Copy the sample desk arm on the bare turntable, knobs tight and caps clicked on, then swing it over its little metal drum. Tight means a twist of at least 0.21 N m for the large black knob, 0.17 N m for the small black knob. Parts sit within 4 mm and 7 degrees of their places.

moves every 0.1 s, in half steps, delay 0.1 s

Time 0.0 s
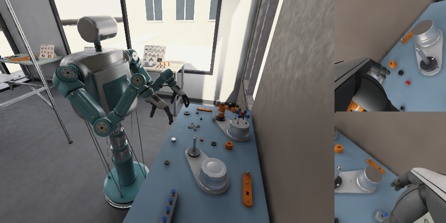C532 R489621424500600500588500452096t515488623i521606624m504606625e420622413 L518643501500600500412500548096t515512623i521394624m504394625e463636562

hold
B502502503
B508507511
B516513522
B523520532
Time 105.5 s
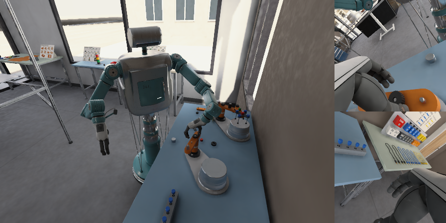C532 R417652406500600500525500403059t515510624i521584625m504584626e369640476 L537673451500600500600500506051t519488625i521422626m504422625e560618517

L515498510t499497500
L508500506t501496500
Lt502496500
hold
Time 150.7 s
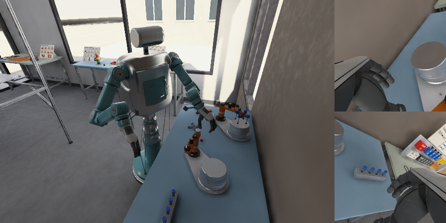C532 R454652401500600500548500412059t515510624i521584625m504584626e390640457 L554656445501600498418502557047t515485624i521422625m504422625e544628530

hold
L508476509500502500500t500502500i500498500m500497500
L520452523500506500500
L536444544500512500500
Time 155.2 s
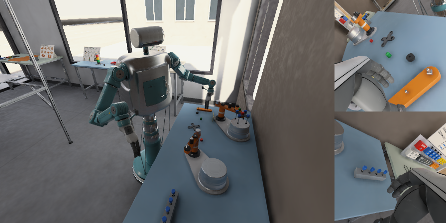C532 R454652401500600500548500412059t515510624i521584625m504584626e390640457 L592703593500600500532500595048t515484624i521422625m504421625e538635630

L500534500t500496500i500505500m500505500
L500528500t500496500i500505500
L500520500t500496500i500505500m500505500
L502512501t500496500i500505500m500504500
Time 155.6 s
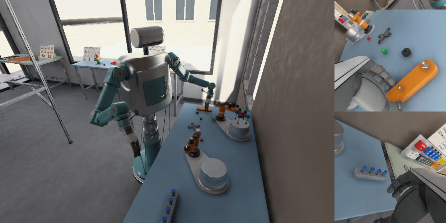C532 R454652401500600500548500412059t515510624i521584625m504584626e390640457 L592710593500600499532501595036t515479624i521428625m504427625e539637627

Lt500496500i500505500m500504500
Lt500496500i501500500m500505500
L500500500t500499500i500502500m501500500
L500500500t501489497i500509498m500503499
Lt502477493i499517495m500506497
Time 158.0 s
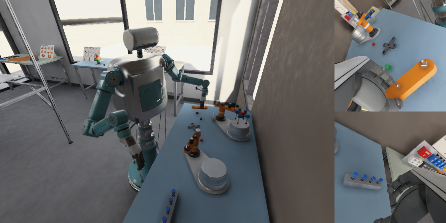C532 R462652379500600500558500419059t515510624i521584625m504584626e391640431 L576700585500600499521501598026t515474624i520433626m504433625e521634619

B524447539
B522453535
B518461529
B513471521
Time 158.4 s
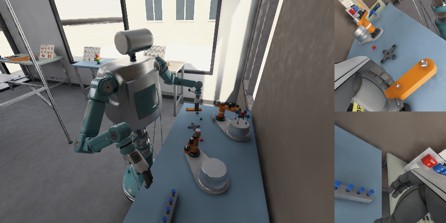C532 R472652357500600500567500426059t515510624i521584625m504584626e396640401 L562700576501600500510500600026t515474624i520433626m504433625e502634603

B508482513
hold
hold
hold
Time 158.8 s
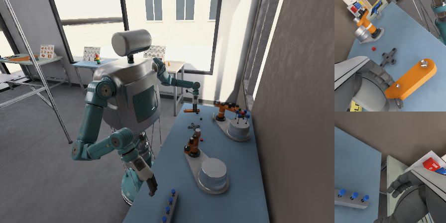C532 R475652351500600500570500428059t515510624i521584625m504584626e399640389 L558700573501600500507500600026t515474624i520433626m504433625e496634596

hold
hold
hold
hold
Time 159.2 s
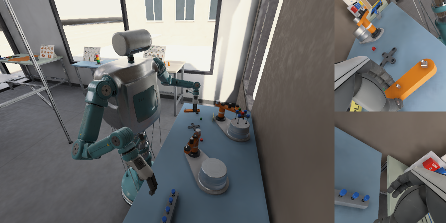C532 R475652352500600500569500428059t515510624i521584625m504584626e398640390 L558700573500600500507500600026t515474624i520433626m504433625e496634597

L499482477
L497464449500498500500
L494448427500496500500
L493440415
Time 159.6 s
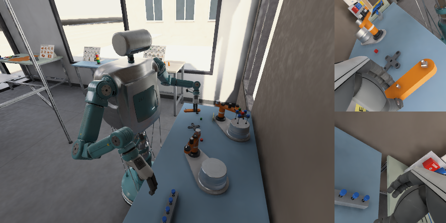C532 R475652352500600500569500428059t515510624i521584625m504584626e398640390 L558695566501600500506500600026t515474624i520433626m504433625e495634597

L493438408498496501500
L492438404498496501500
L490440403498496501500
L490442403498496501500
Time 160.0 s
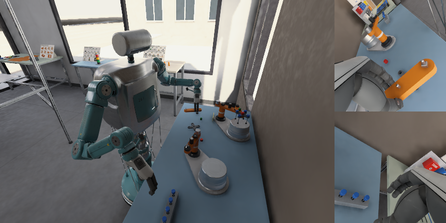C532 R475652352500600500569500428059t515510624i521584625m504584626e398640390 L556684549500600500503500600026t515474624i520433626m504433625e494635597

L487446402498496501500
L486448401500496500500
L483450400498496501500
L482452399498494501500
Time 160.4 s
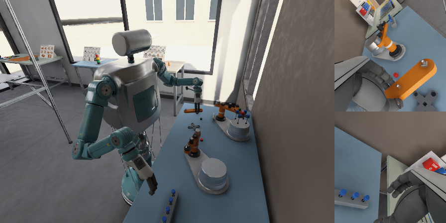C532 R475652352500600500569500428059t515510624i521584625m504584626e398640390 L553671526500600501500499600026t515474624i520433626m504433625e501635594

L479456398e550518456
L476458398497496499500e551522443
L474462394497496499500e550524435
L472466395498494501500e549524423
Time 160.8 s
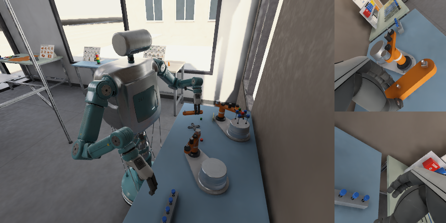C532 R475652352500600500569500428059t515510624i521584625m504584626e398640390 L549662504501600500497500600026t515474624i520433626m504433625e512638585

L470470395e544526412
L468474393498496501500e538526404
L466478393498496501500e530524398
L462484395500494500500e520522394
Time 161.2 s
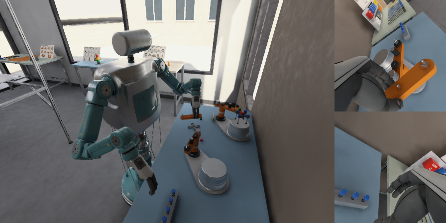C532 R475652352500600500569500428059t515510624i521584625m504584626e398640390 L542657481500600500493500600026t515474624i520433626m504433625e522643566

L461488396
L458492396497496499500
L456496397497494499500
L455500398
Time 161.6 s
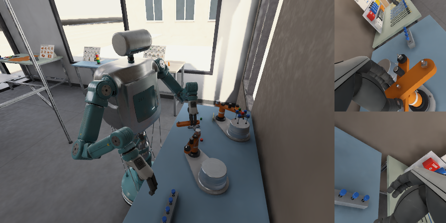C532 R475652352500600500569500428059t515510624i521584625m504584626e398640390 L534655459500600500490500599026t515474624i520433626m504433625e525647544

L454504396498496501500
L452508397498496501500e495486418
L449512400498496501500e513472431
L451518407498496501500e519464439
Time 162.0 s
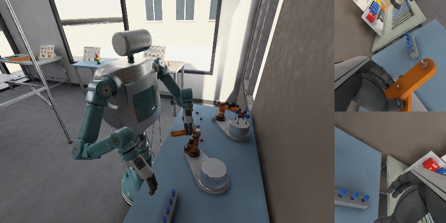C532 R475652352500600500569500428059t515510624i521584625m504584626e398640390 L525656440500600500487500599026t515474624i520433626m504433625e523646524

L461524425498496501500e504478449
L471524447e488494465
L485516474498498501500
hold
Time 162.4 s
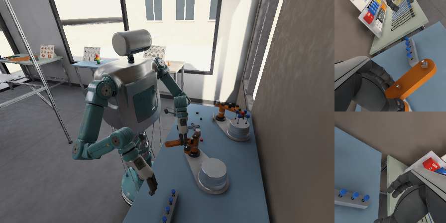C532 R475652352500600500569500428059t515510624i521584625m504584626e398640390 L516660423500600501484500599026t515474624i520433626m504433625e524641513

L500502500
L500500500
L500500500
L501508502496502505500
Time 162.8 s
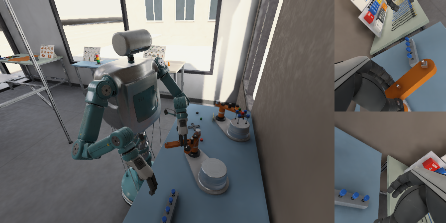C532 R475652352500600500569500428059t515510624i521584625m504584626e398640390 L516661423500600500484500599026t515474624i520433626m504433625e524641512

L501516502494502509500
L501522502496500508500
L501524502
L501524502
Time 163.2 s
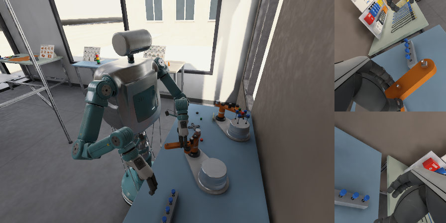C532 R475652352500600500569500428059t515510624i521584625m504584626e398640390 L516665423496600497484502599026t515474624i520433626m504433625e523643515

L500522500
L500520500
L500518500
L500512500
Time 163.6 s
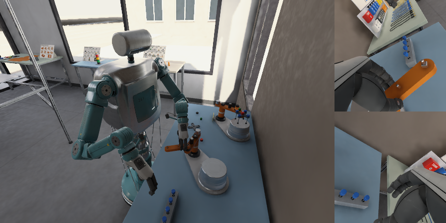C532 R475652352500600500569500428059t515510624i521584625m504584626e398640390 L516669423496600497484502599026t515474624i520433626m504433625e522644516

hold
hold
Lt502476492i500517494m500508497
L500500500t501492498i500506498m500503499
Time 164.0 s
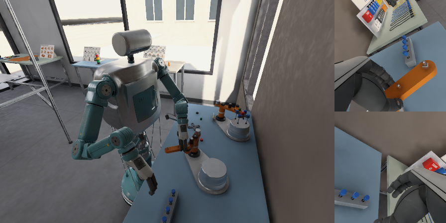C532 R475652352500600500569500428059t515510624i521584625m504584626e398640390 L516670423496600497484502599026t515474624i520433626m504433625e521645517

L500498500t500501500i500499500m500499500
L501494502t500501500i500499500
L502474503t500501500i500498500m500498500
L506454513t500502500i500498500m500498500
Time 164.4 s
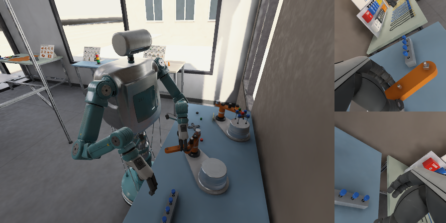C532 R475652352500600500569500428059t515510624i521584625m504584626e398640390 L516669423496600497484502599030t515476624i521431626m504431625e521645517

L521448539t500505500i500495500m500495500
L539452568502498499500t500508500i500492500m500492500
L549458586t500506500i500494500m500494500
L550462592m500497500
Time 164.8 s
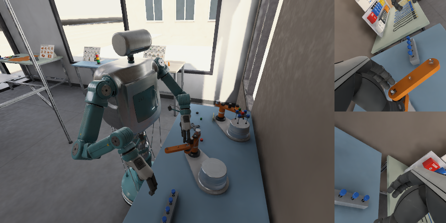C532 R475652352500600500569500428059t515510624i521584625m504584626e398640390 L520660431496600497484502599039t515480624i521426626m504426625e526643521

L550466594502498499500
L549472597
L548476598503498501500
L547480601503498501500
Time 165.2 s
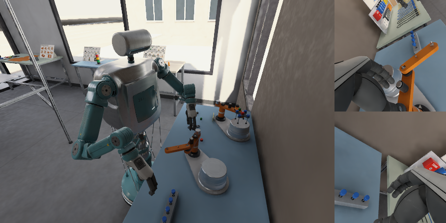C532 R475652352500600500569500428059t515510624i521584625m504584626e398640390 L532652453497600497482502598045t515483624i521423626m504423625e533641538

L545488602
L546494604502498499500
L544498603500496500500
L542502604
